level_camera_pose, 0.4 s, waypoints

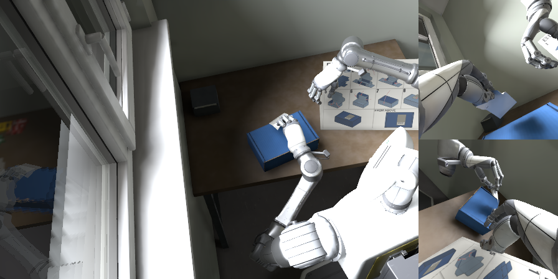R 251 1399 1093, 0 100 0, -93 0 -38, 34, tips 14 25 134, 25 76 136, 6 76 135, -11 77 131. L 86 1382 982, -33 47 82, 18 88 -44, 0, tips 18 -45 134, 25 -58 135, 7 -56 135, -11 -51 131. Base. Camera 2373, -13 82 55, 99 15 0
R563850523500600500407500462034t500500500i500500500m500500500r500500500 L522846496467547582518588456000t500500500i500500500m500500500r500500500 B500500500

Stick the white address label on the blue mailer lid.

R562850523500600500407500462035i500499500r500499500 L521846496467548581518587455000t497495498i499504498m499502500
